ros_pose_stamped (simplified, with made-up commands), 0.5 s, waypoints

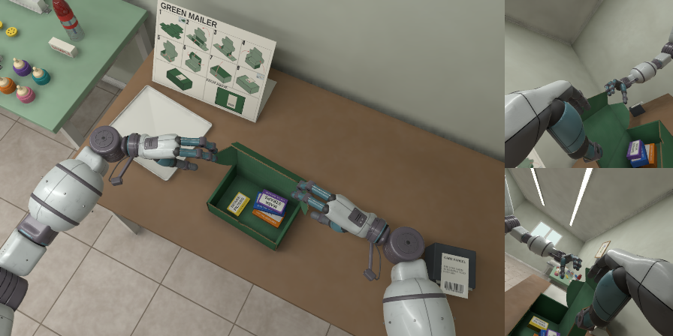R 704 -109 243, 17 75 -64, 14 63 77, 81, tips 21 7 153, 29 109 155, 6 108 154. L 718 207 235, 27 -75 -61, -22 57 -79, 81, tips 22 -7 153, 30 -109 155, 6 -109 154. Base. Camera 339 -93 1260, 37 14 -92, 37 -93 0
right_pose: {position: {x: 0.7040, y: -0.1085, z: 0.2429}, orientation: {x: 0.102, y: 0.900, z: 0.420, w: 0.049}}
right_gripper: {position: 0.0807}
right_thumb: {thumb_x: 0.0213, thumb_y: 0.0073, thumb_z: 0.1532}
right_index: {index_x: 0.0293, index_y: 0.1089, index_z: 0.1547}
right_middle: {middle_x: 0.0058, middle_y: 0.1079, middle_z: 0.1544}
left_pose: {position: {x: 0.7185, y: 0.2065, z: 0.2348}, orientation: {x: -0.159, y: 0.883, z: -0.435, w: 0.074}}
left_gripper: {position: 0.0808}
left_thumb: {thumb_x: 0.0216, thumb_y: -0.0074, thumb_z: 0.1533}
left_index: {index_x: 0.0299, index_y: -0.1085, index_z: 0.1550}
left_middle: {middle_x: 0.0060, middle_y: -0.1086, middle_z: 0.1542}
base: {forward: 0.0000, left: 0.0000, turn_left: 0.000}

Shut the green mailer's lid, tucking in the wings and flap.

right_pose: {position: {x: 0.6775, y: -0.1434, z: 0.2491}, orientation: {x: 0.101, y: 0.900, z: 0.421, w: 0.047}}
right_gripper: {position: 0.0806}
right_thumb: {thumb_x: 0.0214, thumb_y: 0.0065, thumb_z: 0.1534}
right_middle: {middle_x: 0.0058, middle_y: 0.1087, middle_z: 0.1544}
left_pose: {position: {x: 0.7189, y: 0.2065, z: 0.2341}, orientation: {x: -0.159, y: 0.883, z: -0.435, w: 0.074}}
left_gripper: {position: 0.0807}
left_thumb: {thumb_x: 0.0215, thumb_y: -0.0070, thumb_z: 0.1528}
left_middle: {middle_x: 0.0060, middle_y: -0.1084, middle_z: 0.1542}
base: {forward: 0.0001, left: 0.0000, turn_left: 0.000}
